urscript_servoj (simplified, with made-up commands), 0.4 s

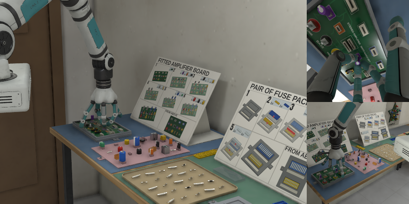R joints -48 55 92 1 32 111, 437 426 37, 0 1 -100, 44 -90 -1, 13, tips 0 -15 145, 100 -33 140, 8 12 146, -8 11 146, -90 -29 145. Torso joints 761. Base. Camera 214 -1444 650, 21 94 -27, 98 -22 0
servoj([-0.8421, 0.9682, 1.6008, 0.0121, 0.5633, 1.9449])
rq_move(235)
set_thumb([0.000, -0.015, 0.145])
set_index([0.100, -0.033, 0.140])
set_middle([0.008, 0.012, 0.146])
set_ring([-0.008, 0.011, 0.146])
set_little([-0.090, -0.029, 0.145])
set_torso([0.761])
set_base([0.000, 0.000, 0.0000])

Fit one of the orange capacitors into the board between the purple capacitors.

servoj([-0.7975, 0.9171, 1.6239, 0.0102, 0.5958, 1.8303])
rq_move(226)
set_thumb([0.000, -0.016, 0.146])
set_index([0.107, -0.035, 0.134])
set_middle([0.010, 0.014, 0.147])
set_ring([-0.010, 0.013, 0.146])
set_little([-0.106, -0.034, 0.135])
set_base([0.000, 0.000, 0.0001])
